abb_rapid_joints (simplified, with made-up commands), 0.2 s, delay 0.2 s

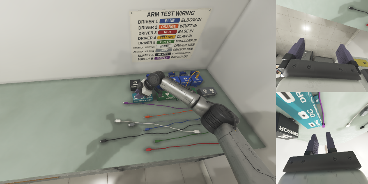R joints 64 26 -65 73 88 -69 136, 640 -85 919, 9 56 -82, -99 15 0, 26. L joints 159 76 -126 128 121 -106 52, 311 366 1218, 0 0 -100, 0 -100 0, 94. Torso joints 329. Base. Head -10 52. Camera 234 -13 1471, 61 -11 -79, -17 -98 0
T_ROB_R: MoveAbsJ [64.4,26.1,-65.2,72.9,87.8,-68.6,135.6], v10, fine, tool0;
T_ROB_R: g_MoveTo 25.7;
T_ROB_L: MoveAbsJ [158.7,76.0,-125.6,128.4,121.4,-105.8,51.8], v10, fine, tool0;
T_ROB_L: g_MoveTo 94.0;
Set_torso [328.8];
Set_base [0.0,0.0,0.0];
Set_head [-10.0,51.9];

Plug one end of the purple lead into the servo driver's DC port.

T_ROB_R: MoveAbsJ [63.6,22.6,-67.3,70.7,86.3,-65.4,137.0], v80, fine, tool0;
T_ROB_L: MoveAbsJ [158.7,76.1,-125.6,128.5,121.4,-105.7,51.9], v10, fine, tool0;
Set_head [-9.9,51.9];
